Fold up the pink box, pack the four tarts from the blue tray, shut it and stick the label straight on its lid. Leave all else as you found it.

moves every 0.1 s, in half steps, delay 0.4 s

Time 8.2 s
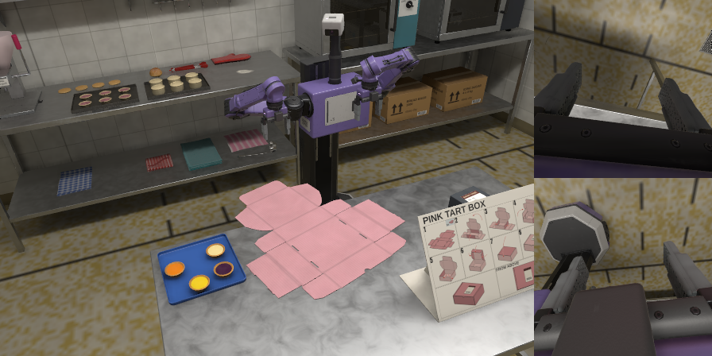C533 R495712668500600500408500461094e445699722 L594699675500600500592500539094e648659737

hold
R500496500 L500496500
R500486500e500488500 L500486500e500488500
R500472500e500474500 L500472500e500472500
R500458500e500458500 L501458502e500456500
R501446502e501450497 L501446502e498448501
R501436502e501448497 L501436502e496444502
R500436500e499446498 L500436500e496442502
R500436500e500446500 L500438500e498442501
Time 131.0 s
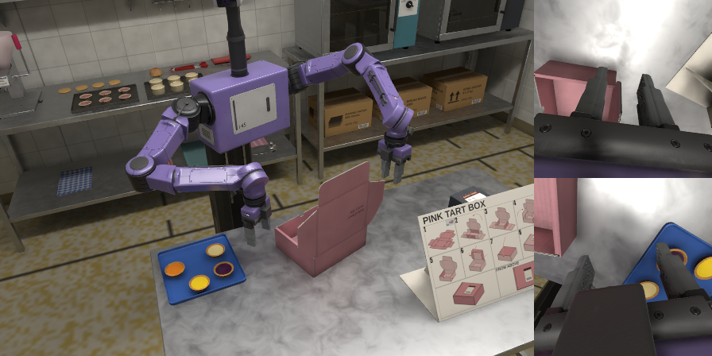C533 R472721511501600499451500413078e386663528 L587695544500600500559500420038e570619624

R455562490
R483546497
hold
hold
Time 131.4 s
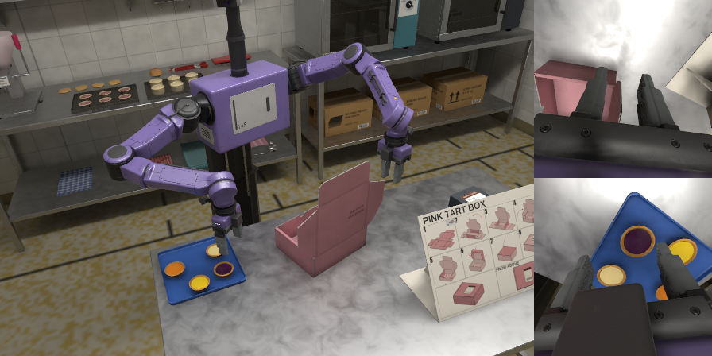C533 R453724506501600500458500409078e375658534 L587695544500600500559500420038e570619624

hold
hold
R496528497
R494558496
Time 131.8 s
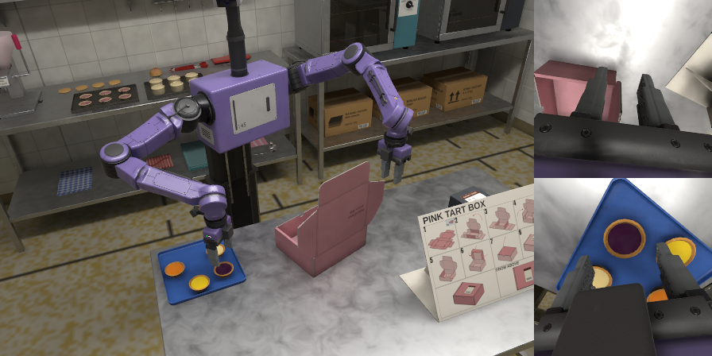C533 R447733504501600500460500408078e372658536 L587695544500600500559500420038e571619624

R494574496
R496572500
R497556499
R499542503
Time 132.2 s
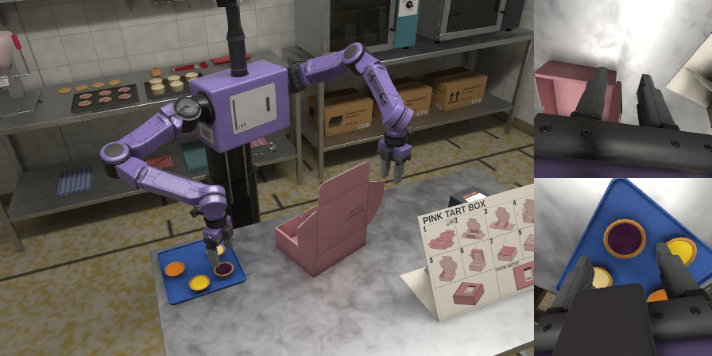C533 R447734504501600500460500409078e372658536 L587695544500600500559500420038e571619624

R500524500
R500514500
R500506500
hold
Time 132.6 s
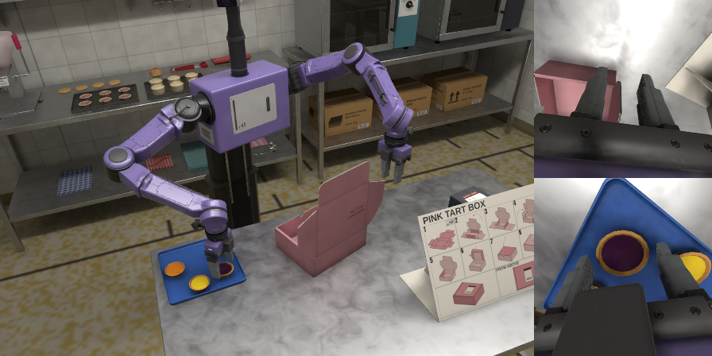C533 R447746504500600500460500408078e374662535 L587695544500600500559500420038e571619624

hold
R500500500500500500483
hold
hold
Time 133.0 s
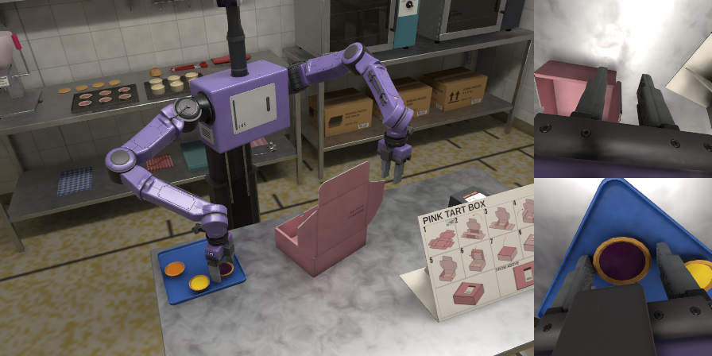C533 R447749504500600500460500409078e375663535 L587695544500600500559500420038e571619624

hold
hold
hold
hold
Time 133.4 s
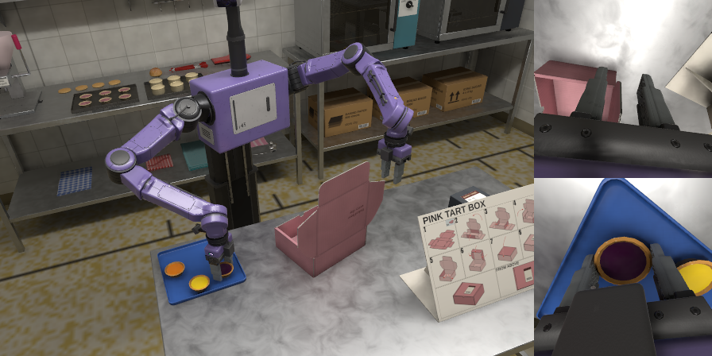C533 R446750504500600500460500408063e375663535 L587695544500600500559500420038e571619624

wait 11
R500490500
R500476500
R500450500500506500500e487486506
R501424502500512500500e484480508
R506398504500520500500
R517382503501524502500
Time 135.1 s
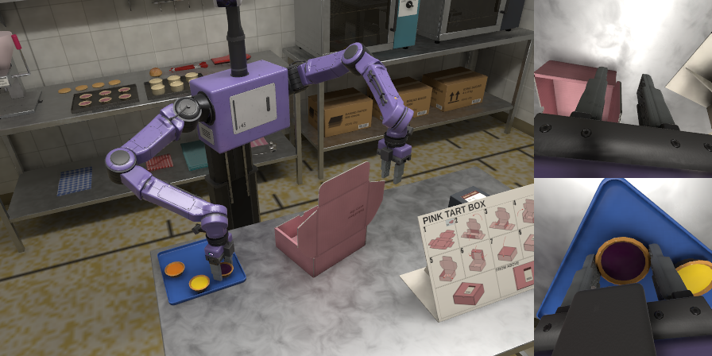C533 R447749504500600500460500408061e375663535 L587695544500600500559500420038e571619624

R545388507501530502500
R579410513501532502500
R609444519500530500500e573528454
R628472521500528500500e598542449
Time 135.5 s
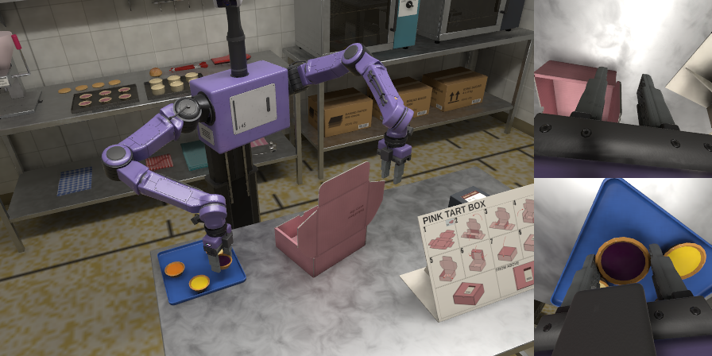C533 R447738504501600500454500411061e372659536 L587695544500600500559500420038e570619624

R635492524500526500500
R638500525500526500500
R636502526500526500500
R635502529500526500500e625522474
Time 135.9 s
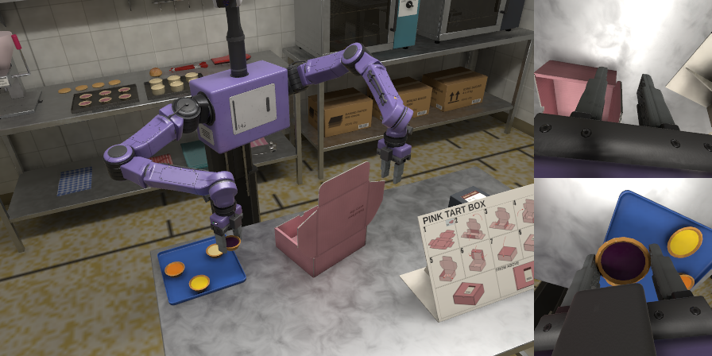C533 R458722506500600500439500421061e378659532 L587695544500600500559500420038e570619624

R636502530499522498500e627520484
R635504533499518498500e627516493
R633504537499512498500e629510501
R632504541e627506511
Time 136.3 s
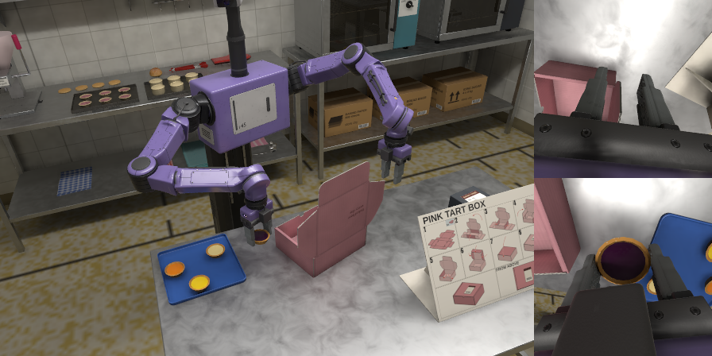C533 R481721510500600500428500431061e398665524 L587695544500600500559500420038e570619624

R631502546e627504520
R630502549e627502530
R630502551e624500541
R627504548e623496550
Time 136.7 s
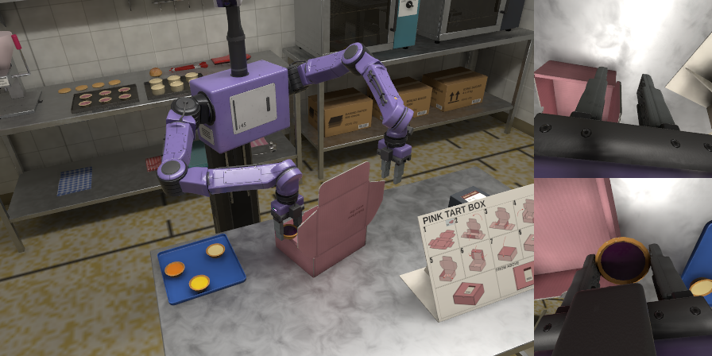C533 R504722515499600500420500440061e421668522 L587695544500600500559500420038e570619624

R608504542e604494550
R583504531e581494545
R549500519
hold
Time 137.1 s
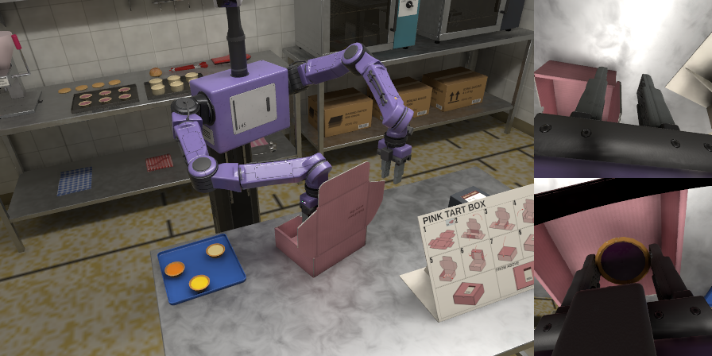C533 R526722523499600500419500441061e443668526 L587695544500600500559500420038e570619624

hold
hold
hold
R502500499
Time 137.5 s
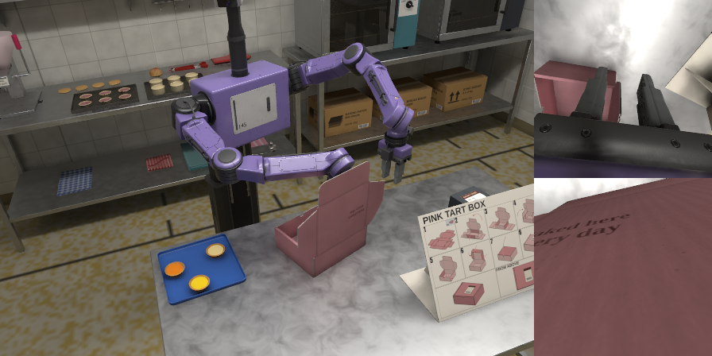C533 R542723530499600500419500441061e459667534 L587695544500600500559500420038e570619624

hold
R500500500
R500516500
R498544501
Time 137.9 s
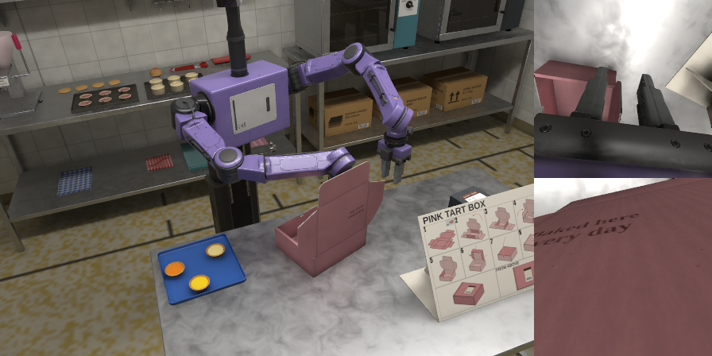C533 R543723530500600500419500441061e459667535 L587695544500600500559500420038e570619624

R498576501e502534514
R501598502e506544522
R501604502e508546525
R500594500e508538525
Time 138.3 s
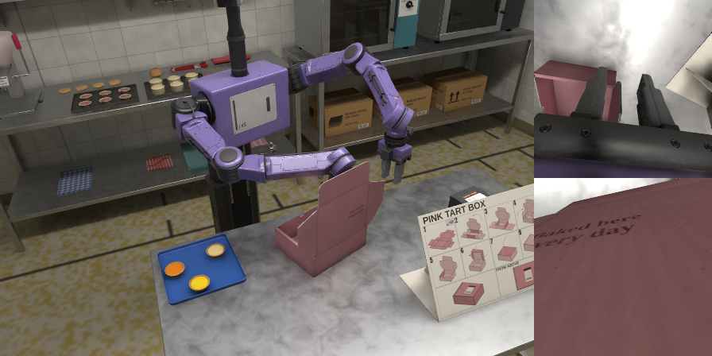C533 R543723530500600500419500441061e459667535 L587695544500600500559500420038e570619624

R498572501e507528519
R500550500e505518515
R500532500
R500520500
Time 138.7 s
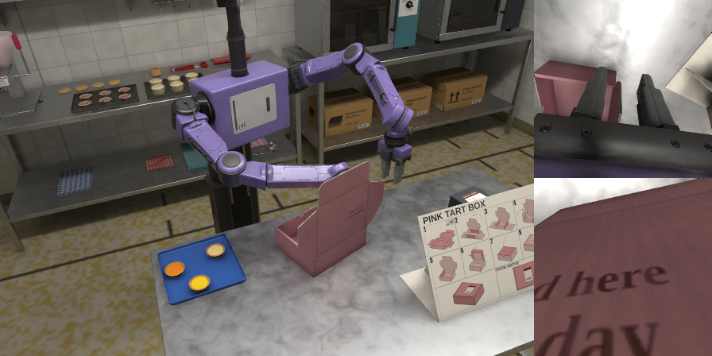C533 R543740530500600500419500441061e461675539 L587695544500600500559500420038e570619624

hold
hold
R500500500500500500515
hold
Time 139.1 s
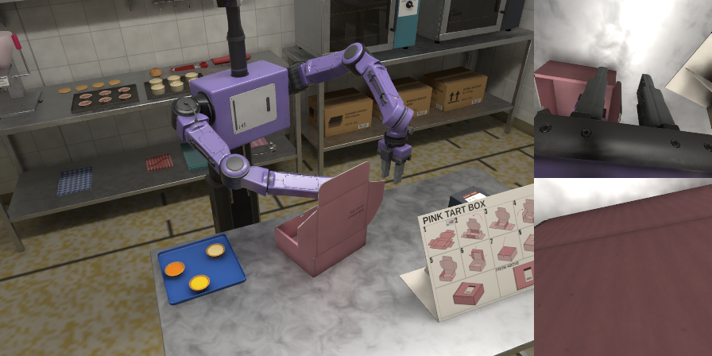C533 R543749530500600500419500441061e462678541 L587695544500600500559500420038e570619624

R500500500
hold
R500492500
R498474501
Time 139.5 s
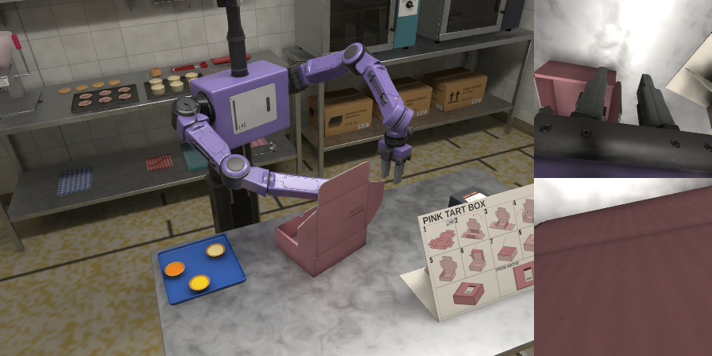C533 R543750530500600500419500441067e462678542 L587695544500600500559500420038e570619624

R498452501500498500500
R500432500500492500500e491478480
R496410497500486500500e486472476
R492390497500478500500e484462470
R471384490500472500500e465460459
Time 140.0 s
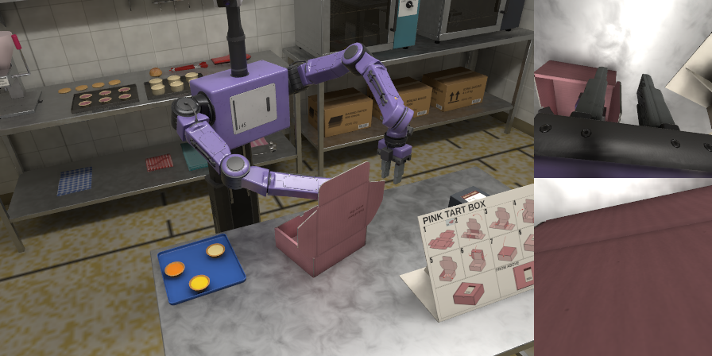C533 R543748530500600500419500441076e461677541 L587695544500600500559500420038e570619624

R438402476500468500500e435468447
R402434462501468502500e408482442
R380466453501470502500e386496446
R368490450501472502500e375504455
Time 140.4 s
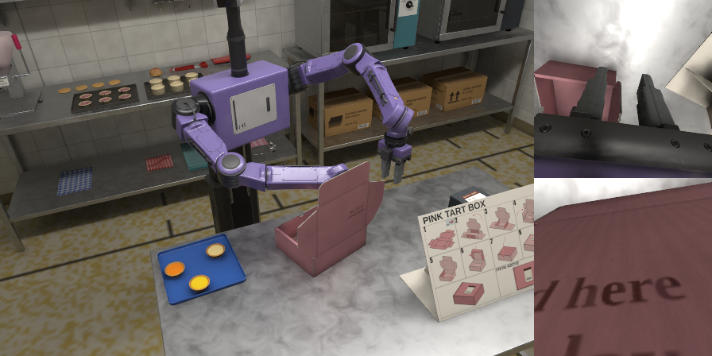C533 R543734530501600500424500435076e459673537 L587695544500600500559500420038e570619624

R366502451501472502500e371508466
R362504457501472502503e367506477
R360504467501472502500e365502487
R358502481501472502500e363496496
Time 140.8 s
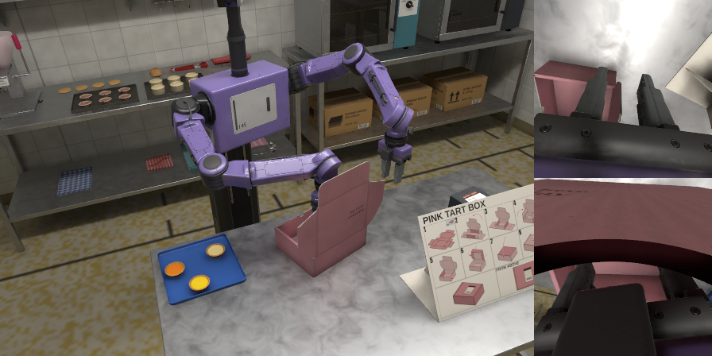C533 R527721524501600500439500421076e439669525 L587695544500600500559500420038e570619624

R358504499501474502500e364492507
R357502515501474502500e363486519
R357502526501474502500e365478529
R359500529501472502500e363468538
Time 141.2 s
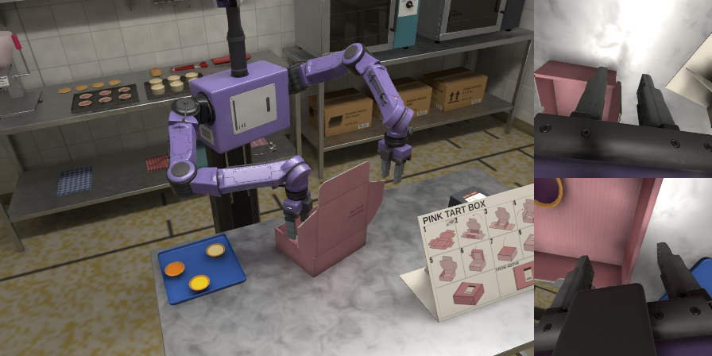C533 R506721517501600500451500413079e422670522 L587695544500600500559500420038e570619624

R360502531501472502500e364456549
R358500532501472502500e370448562
R358502532502474504500e374430571
R362512532502474504500
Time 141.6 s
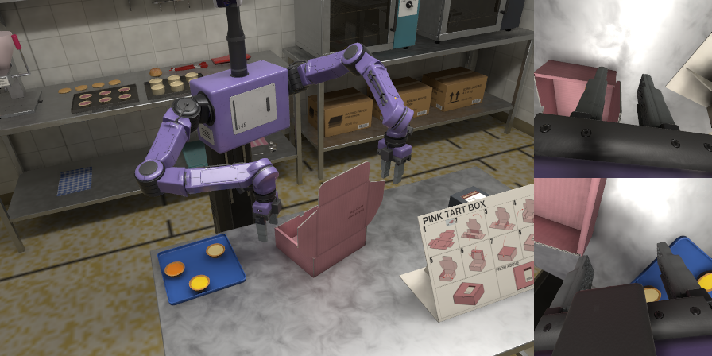C533 R482721518501600499465500406079e398668525 L587695544500600500559500420038e570619624

R372532530501474502500
R399552526501480502500
R436564515
R469556508
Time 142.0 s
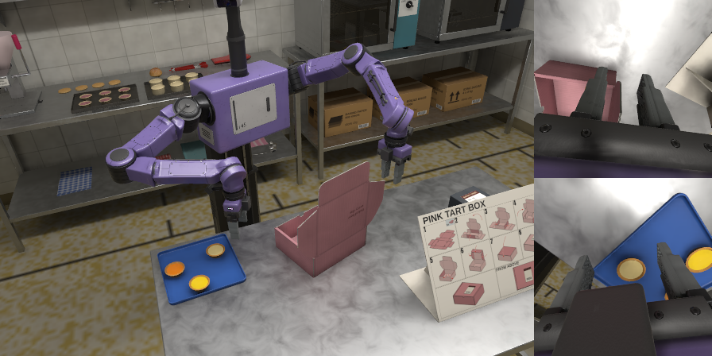C533 R458721523501600499481500402079e375659534 L587695544500600500559500420038e570619624

R489534501
hold
hold
R499500503
